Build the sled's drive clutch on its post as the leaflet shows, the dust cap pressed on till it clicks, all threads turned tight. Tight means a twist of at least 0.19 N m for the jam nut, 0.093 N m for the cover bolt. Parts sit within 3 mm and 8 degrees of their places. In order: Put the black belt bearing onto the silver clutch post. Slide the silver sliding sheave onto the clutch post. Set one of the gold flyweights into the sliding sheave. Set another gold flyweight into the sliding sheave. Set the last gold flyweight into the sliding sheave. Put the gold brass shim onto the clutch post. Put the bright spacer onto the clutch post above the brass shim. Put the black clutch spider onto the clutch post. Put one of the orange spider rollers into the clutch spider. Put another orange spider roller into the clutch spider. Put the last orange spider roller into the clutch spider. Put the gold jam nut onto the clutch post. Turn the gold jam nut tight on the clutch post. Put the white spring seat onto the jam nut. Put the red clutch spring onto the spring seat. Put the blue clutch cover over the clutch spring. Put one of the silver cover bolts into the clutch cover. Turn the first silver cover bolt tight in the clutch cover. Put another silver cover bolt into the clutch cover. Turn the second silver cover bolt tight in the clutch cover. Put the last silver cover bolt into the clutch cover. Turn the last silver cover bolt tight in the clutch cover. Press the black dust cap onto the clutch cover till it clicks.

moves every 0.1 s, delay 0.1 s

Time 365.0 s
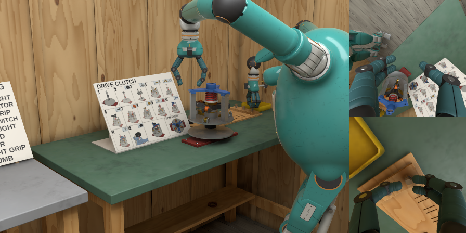C515 R602643811499600500520501402017t500482629i512516630m488516630e657541784 L514574633500600500400500508049t500534645i512467647m488467646e539507563

R500505500t500503499i500497499m500497499
Rt500498501i500501501m500502501
Rt500500501m500501501
Rt500504501i500497501m500497501
Rt500505501i500496501m500496501
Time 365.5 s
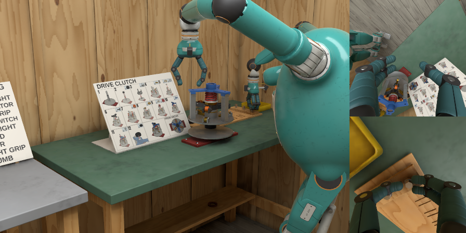C515 R602645811499600501520501402014t500483629i512515630m488515630e656541784 L514574633500600500400500508049t500534645i512467647m488467646e539507563

Rt500505501
Rt500504500i500495500m500495500
Rt500500499i500499499m500499499
Rt500503497i500496497m500496497
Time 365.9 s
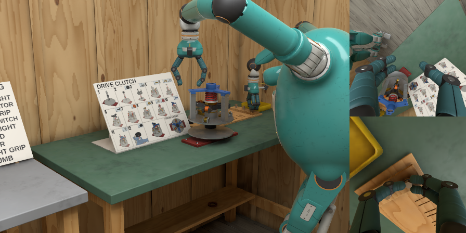C515 R602645811499600501520501402008t500487630i512512631m488512631e656541784 L514574633500600500400500508049t500534645i512467647m488467646e539507563

Rt500507495i500494496m500494496
Rt500508495i500493496m500493496
Ri500492496m500492496
hold
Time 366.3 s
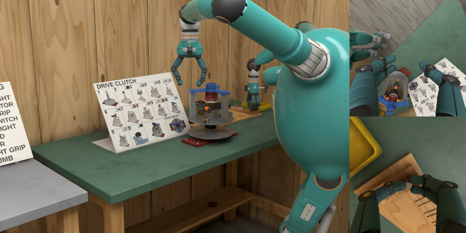C515 R602645811499600501520501402003t500490627i512509629m488510629e656541784 L514574633500600500400500508049t500534645i512467647m488467646e539507563

Rt500505498
Rt500506498
hold
R500498500i500493497m500493497
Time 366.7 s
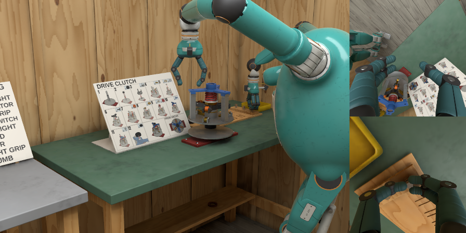C515 R602645811499600501520501402002t500490628i512509630m488510630e656541784 L514574633500600500400500508049t500534645i512467647m488467646e539507563

R500490500
R499480499
R496469495500499500500
R492462488500497500500t500507496i500493496m500492496
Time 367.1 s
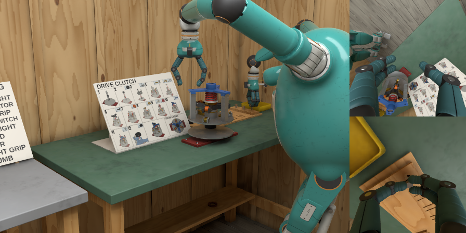C515 R602636810499600501521501402002t500490628i512509630m488509630e659538783 L514574633500600500400500508049t500534645i512467647m488467646e539507563

R483461477500491500500
R476463467500484499500
R472466462500478499500e492489499
R470469459499474500500
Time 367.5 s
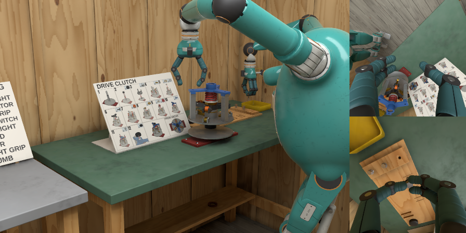C515 R592620797499600501542501409002t500490628i512509630m488509631e660532782 L514574633500600500400500508049t500534645i512467647m488467646e539507563

R469471458499472500500
R469472458499472499500
R468473457500472499500
R468474456500471500500
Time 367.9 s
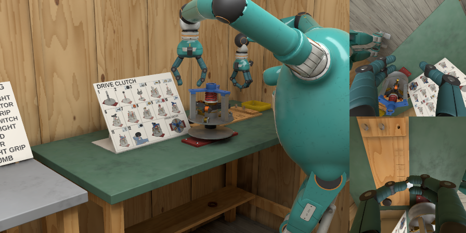C515 R578607778500600500576500435002t500490628i512509630m488509631e651531782 L514574633500600500400500508049t500534645i512467647m488467646e539507563

R468475456499471500500
R468476456499472500500e464494496
R468477456500472500500e460492493
R467478456500472500500e457493490
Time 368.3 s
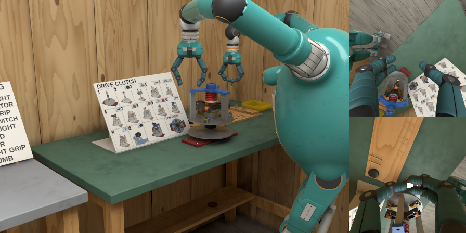C515 R564597758500600500596500473002t500490628i512509630m488509631e635528781 L514574633500600500400500508049t500534645i512467647m488467646e539507563

R467479455499472499500e455495487
R468480456499473500500e457495484
R472485460500477500500e461496484
R476490467500481500500e467498485
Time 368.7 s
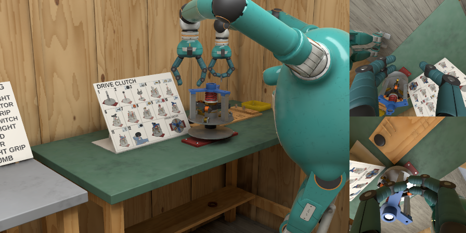C515 R550588739500600500599500513002t500490628i512509630m488509631e616526774 L514574633500600500400500508049t500534645i512467647m488467646e539507563

R484498478500486500500e477501489
R490500487500491501500
hold
R499501499
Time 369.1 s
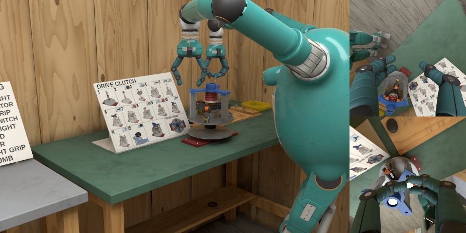C515 R545588732500600500596500528002t500490628i512509630m488509631e609526771 L514574633500600500400500508049t500534645i512467647m488467646e539508563

hold
hold
R500501499499500499500
R500501499495500496500
R500501498491500492500
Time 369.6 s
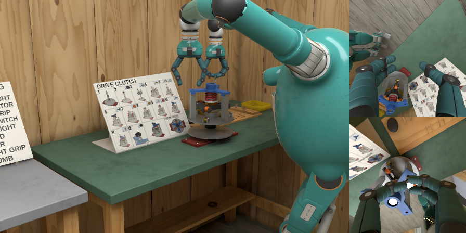C515 R545588732502600499596499528002t500490628i512509630m488509631e608527771 L514574633500600500400500508049t500534645i512467647m488467646e539508563

R499501498489500491500
R499502498490500492500
R500504499495500495500
R500505499
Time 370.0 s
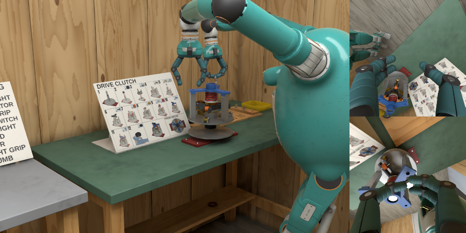C515 R545589731514598484595491529002t500490628i512509630m488509631e606531770 L514574633500600500400500508049t500534645i512467647m488467646e539508563

R500505500
R500506500
R500506500
R500506500
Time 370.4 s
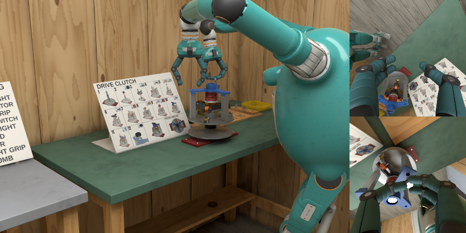C515 R545591731514598484595491529002t500490628i512509630m488509631e605532770 L514574633500600500400500508049t500534645i512467647m488467646e539508563

R500500500
hold
hold
hold
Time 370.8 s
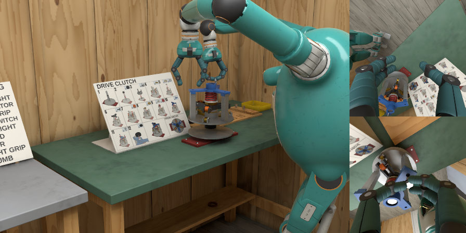C515 R545591731514598484595491529002t500490628i512509630m488509630e605532770 L514574633500600500400500508049t500534645i512467647m488467646e539508563

hold
hold
R500497500
R500494500
R500492500
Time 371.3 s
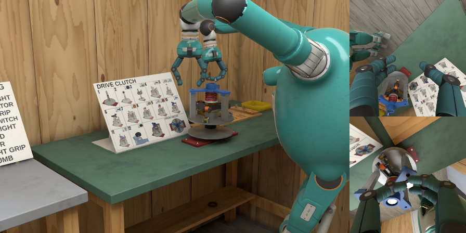C515 R545590731514598484595491529002t500490628i512509630m488509631e605532770 L514574633500600500400500508049t500534645i512467647m488467646e539508563

R500493500
hold
hold
hold
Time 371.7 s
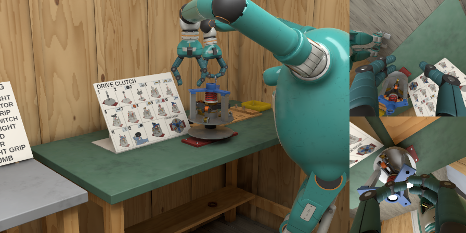C515 R545588731514598484595491529002t500490628i512509630m488509631e606531770 L514574633500600500400500508049t500534645i512467647m488467646e539508563

hold
R500500500
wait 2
R500501500502500501500
R500501501507499502500
R501501501511499503500
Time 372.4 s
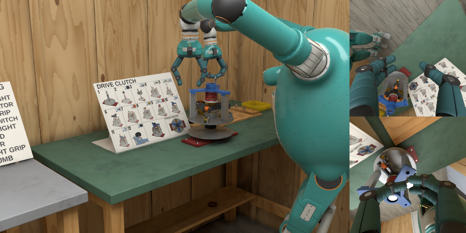C515 R545589731513599489595491529002t500490628i512509630m488509631e605530770 L514574633500600500400500508049t500534645i512467647m488467646e539508563

R501501501512499504500
R500502501510499504500
R500504500
R500506500
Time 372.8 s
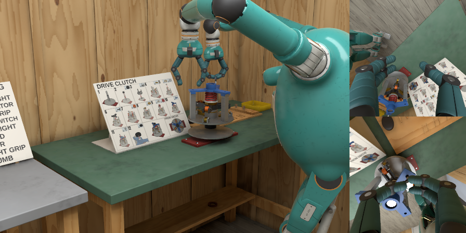C515 R545590732508600502595492529002t500490628i512509630m488509631e605528768 L514574633500600500400500508049t500534645i512467647m488467646e539508563

R500506500
R500506500
R500506500
R500506500
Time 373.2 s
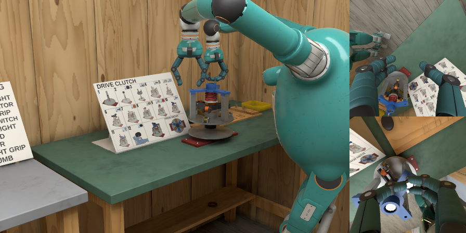C515 R545592732508600502595492529002t500490628i512509630m488509631e604530769 L514574633500600500400500508049t500534645i512467647m488467646e539508563

R500505500
R500505500
R500505500
R500505500
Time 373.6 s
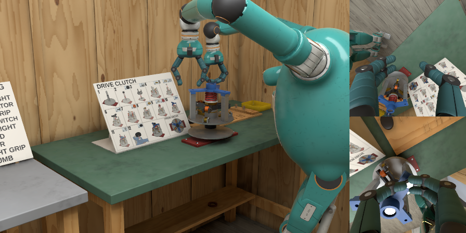C515 R545595732508600502595492529002t500490628i512509630m488509631e604531769 L514574633500600500400500508049t500534645i512467647m488467646e539508563

R500506500
R500500500
hold
hold
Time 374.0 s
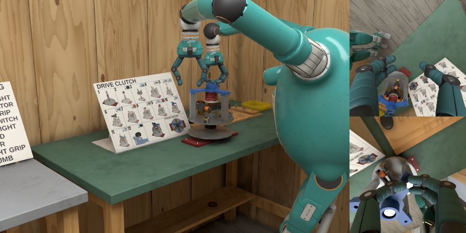C515 R545595732508600502595491529002t500490628i512509630m488509630e604531769 L514574633500600500400500508049t500534645i512467647m488467646e539508563

hold
hold
hold
R500500500500510500500
R500500500500521500500
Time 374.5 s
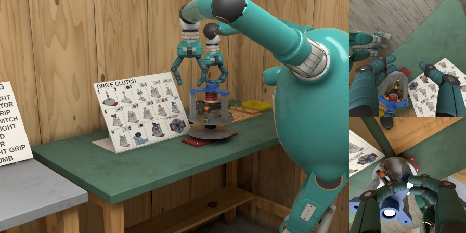C515 R546595732508600502597492523002t500490628i512509630m488509630e604531769 L514574633500600500400500508049t500534645i512467647m488467646e539508563

R499500501500531500500
R500500501501540500500e503496501
R500500501501548500500
R500500501500553500500
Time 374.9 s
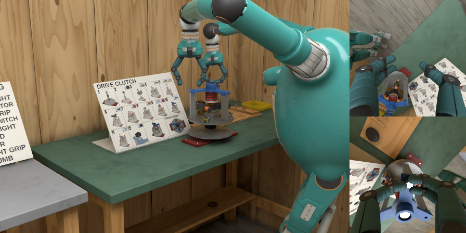C515 R546595732508600497593491465002t500490628i512509630m488509630e606530770 L514574633500600500400500508049t500534645i512467647m488467646e539508563

R500500500500556500500e508494503
R500500500501557500500
R500500500501556500500
R500501500501556500500e509493503
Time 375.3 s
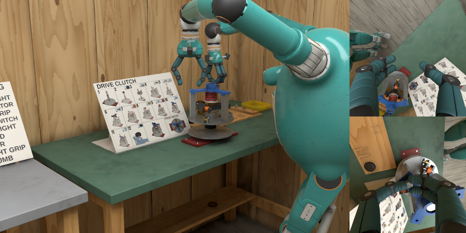C515 R546595732503600492536491407002t500490628i512509630m488509630e609528771 L514574633500600500400500508049t500534645i512467647m488467646e539508563

R500501500501557500500
R500501499501557500500m500493497
R500501499501556500500e506490500
R500501499501556501500
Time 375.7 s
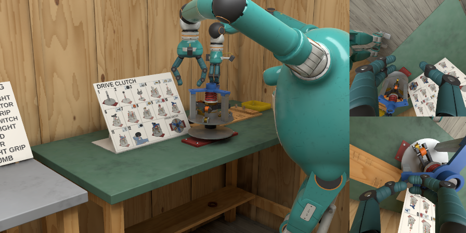C515 R546595732496600493453492412002t500490629i512508630m488509630e612524772 L514574633500600500400500508049t500534645i512467647m488467646e539507563

R500501499501557501500
R500501499500557500500e500491497
R500501499500557500500
R500501499501557500500
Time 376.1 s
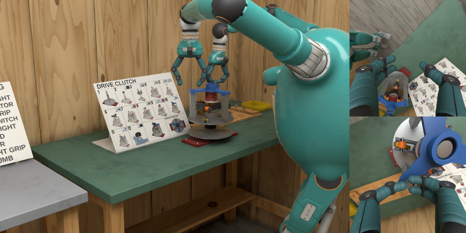C515 R546595732492600498403492479002t500490629i512508630m488509631e613520771 L514574633500600500400500508049t500534645i512467647m488467646e539508563

R500501499501556500500e495490493
R500501499500556500500
R499501500500557500500
R499501500501557500500e491491490
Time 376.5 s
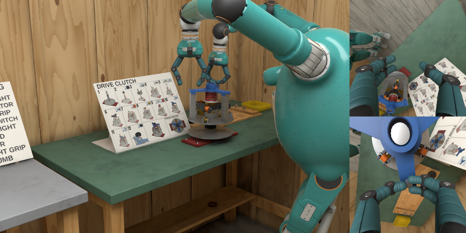C515 R546595731494600505420492560002t500490629i512508630m488509631e610517768 L514574633500600500400500508049t500534645i512467647m488467646e539508563

R499501500501557500500
R499501500501557500500
R499501500500556500500e492493491
R500501501500555501500
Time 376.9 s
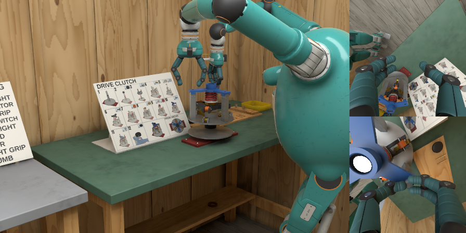C515 R546595731500600508493492599002t500490629i512508630m488509631e606514763 L514574633500600500400500508049t500534645i512467647m488467646e539507563

R500501501501551501500
R500501501501545500500t500506497i500495498m500495497
R500501501500535500500t500502499i500498499m500498499e496496495
R500501501500525500500t500499500i500501500m500501500
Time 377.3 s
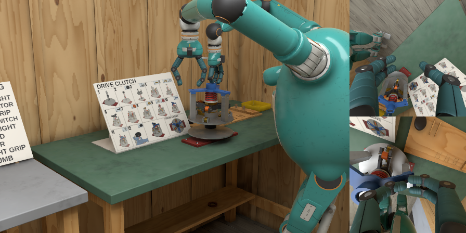C515 R545595731505600507556492582002t500490629i512508630m488509631e604512761 L514574633500600500400500508049t500534645i512467647m488467646e539508563

R500501500500514500500t500498500i500503500m500502500
R501500500t500496500i500504500m500504500
Rt500495500i500505500m500505500
Rt500494501i500506500m500506500
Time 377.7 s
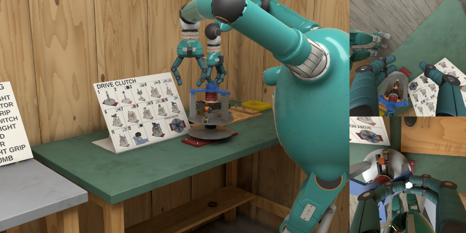C515 R546595731506600506566491575009t500486628i512512630m488512631e604511760 L514574633500600500400500508049t500534645i512467647m488467646e539508563

Rt500495501m500504500
R499500500500495500500t500497501m500503500
R499500500499486501500t500499500
R500500500498476501500
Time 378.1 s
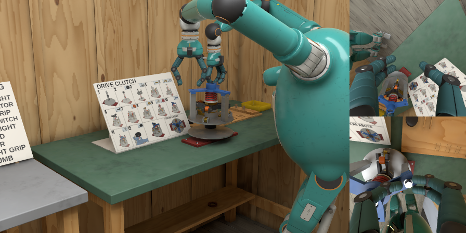C515 R545595731505600506558492581017t500482629i512516630m488516631e605512761 L514574633500600500400500508049t500534645i512467647m488467646e539508563

R501500500497466501500t500501500
R501500500496457501500e507506508
R500500500495449500500
R501500499496445500500
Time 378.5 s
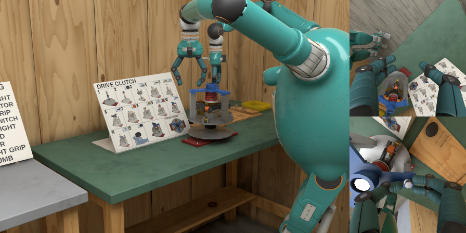C515 R546595731501600502499498600017t500482629i512516630m488517631e608515765 L514574633500600500400500508049t500534645i512467647m488467646e539507563

R501501500497444499500e503509507
R501500500498443499500
R501500500499443499500
R501500501499443500500e502506503
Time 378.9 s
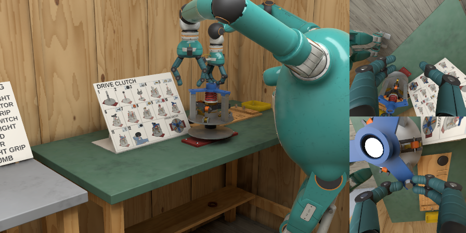C515 R546595731500600500424500565017t500483629i512516630m488517631e609519768 L514574633500600500400500508049t500534645i512467647m488467646e539508563

R501501502499443500500
R500500501499443500500
R500502501500444499500e499507503
R499500502500444500500
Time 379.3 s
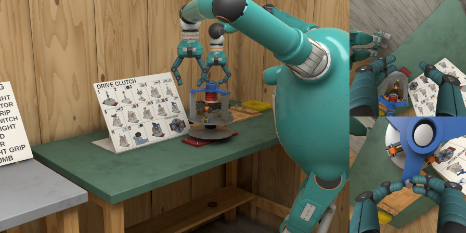C515 R546596732500600500401500484017t500483629i512516631m488517631e609522769 L514574633500600500400500508049t500534645i512467647m488467646e539507563

R499499501500443500500
R500499501500443499500e499505501
R500500501499443499500
R498500500499443500500
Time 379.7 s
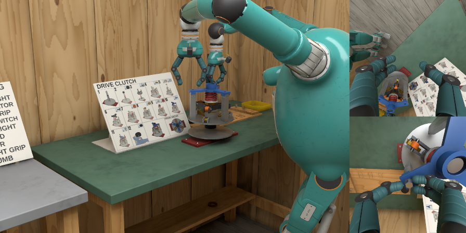C515 R546595732500600500448500415017t500483629i512516631m488517631e609525770 L514574633500600500400500508049t500534645i512467647m488467646e539507563

R498501500500443500500e499505501
R499501500500443500500
R499500500499444499500
R499500500499444499500e498505501
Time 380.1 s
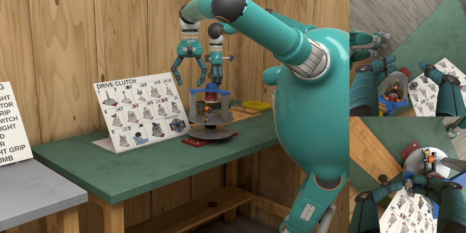C515 R546595732500600500531500405017t500483629i512516631m488517631e609528771 L514574633500600500400500508049t500534645i512467647m488467646e539507563

R498500499500443500500
R499501499500446500500
R500500499500451500500e500503500
R500500499499459500500
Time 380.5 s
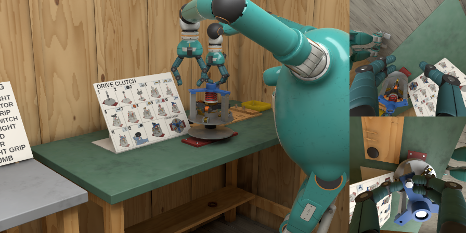C515 R545595732500600500590500457017t500483629i512516631m488517631e608530771 L514574633500600500400500508049t500534645i512467647m488467646e539508563

R500501499499469500500
R500502500500480500500
R499500500500491500500
hold
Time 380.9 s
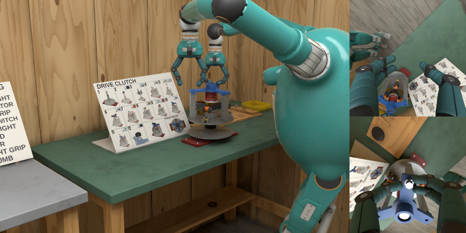C515 R545596732500600500599500488017t500483629i512516631m488517631e608531771 L514574633500600500400500508049t500534645i512467647m488467646e539507563

R500500500500500500500
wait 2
R500500500500501500500
R501500500t500505500i500495500m500495500
hold
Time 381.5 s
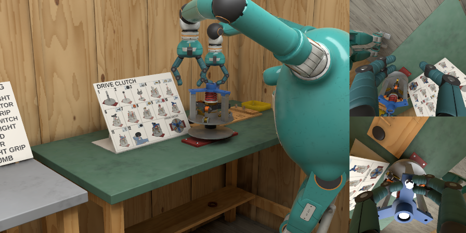C515 R545596732500600500599500487017t500483629i512516631m488517631e608531771 L514574633500600500400500508049t500534645i512467647m488467646e539507563

Ri500495500m500495500
Rt500503500i500499500m500495500
Rt500499500i500499499m500499499
Rt500502498i500496498m500497498
Rt500504497i500494497m500496497
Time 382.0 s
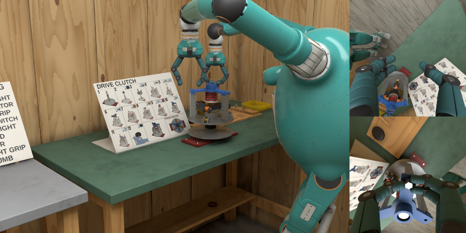C515 R545596732500600500599500487008t500487629i512513631m488511631e608531771 L514574633500600500400500508049t500534645i512467647m488467646e539507563

Rt500502498i500496498m500498498
R499499500500505500500m500497498
R500499500500514500500t500503498i500497498
R500499501501524500500i500496498m500496498e500494499
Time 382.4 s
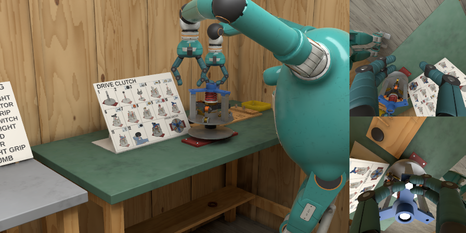C515 R545596732500600500597500478007t500487628i512511630m488512630e608531771 L514574633500600500400500508049t500534645i512467647m488467646e539507563

R500499501501534500500t500505498i500495498m500495498
R500499501500543500500
R500499501500551500500m500494497e501494499
R501500501501555500500t500506497i500494497
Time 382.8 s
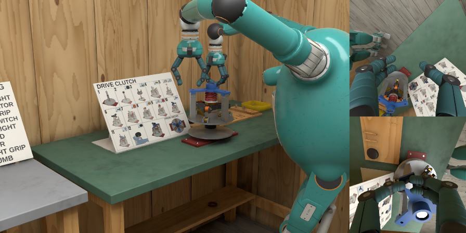C515 R545596732500600500566500425007t500488629i512511631m488512631e608529771 L514574633500600500400500508049t500534645i512467647m488467646e539508563

R501500500501556500500t500507496i500493496m500493496
R501500500501556500500e502494499
R501500500500557501500t500508496i500492496m500492496
R501500500500557501500
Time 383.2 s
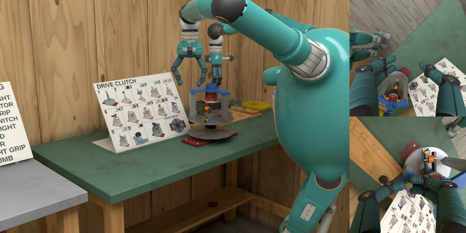C515 R546596732500600500486500401007t500488629i512511631m488511631e609526771 L514574633500600500400500508049t500534645i512467647m488467646e539507563

R501500500500556500500e500493498
R501500499501556500500
R501500499501557500500
R501500499500557500500e500493497
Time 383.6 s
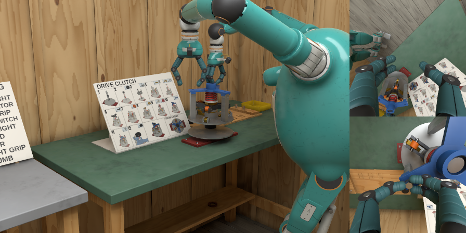C515 R546596732500600501416501446006t500488629i512511631m488511631e609524770 L514574633500600500400500508049t500534645i512467647m488467646e539508563

R500500499500557500500
R500500499501556501500
R500500499501556501500e500493497
R500500499500557500500
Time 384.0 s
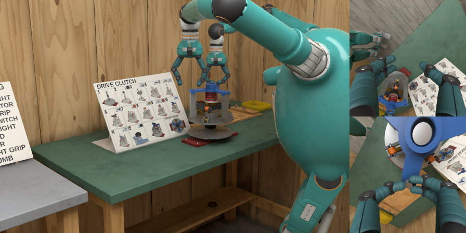C515 R546596732500600500404500528006t500488629i512511631m488511631e609521768 L514574633500600500400500508049t500534645i512467647m488467646e539507563

R499500499500557500500e499492496
R499501499501556501500
R499501499501556501500
R499500499501557500500e498492495
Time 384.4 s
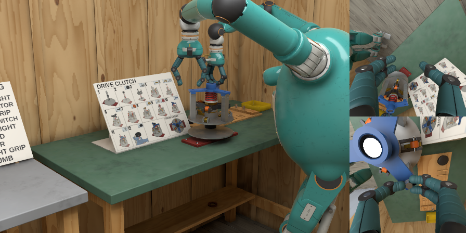C515 R546596731500600500458500591006t500488629i512511631m488511631e608518767 L514574633500600500400500508049t500534645i512467647m488467646e539507563

R499500500501557500500
R499501500501554501500e499491495
R499500500500548501500
R499500500500540500500t500507496i500493496m500493496
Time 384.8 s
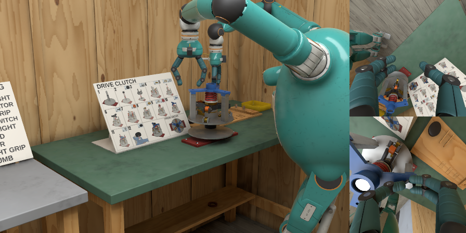C515 R545596731500600500537500593006t500488629i512511631m488511631e608514765 L514574633500600500400500508049t500534645i512467647m488467646e539508563

R499500500501531500500t500503497i500497497m500497497
R499500500501521500500t500498499i500502499m500502499
R499500500500510500500t500496500i500505499m500504499
R500500500t500495501i500505500m500505500
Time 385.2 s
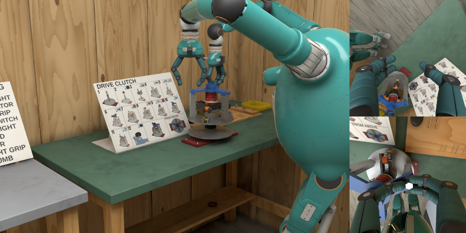C515 R545596731500600500565500576009t500486628i512512630m488513630e607513764 L514574633500600500400500508049t500534645i512467647m488467646e539508563

Rt500497501i500505500
Rm500503500
Ri500501500m500501500
R500500500500499500500t500499500
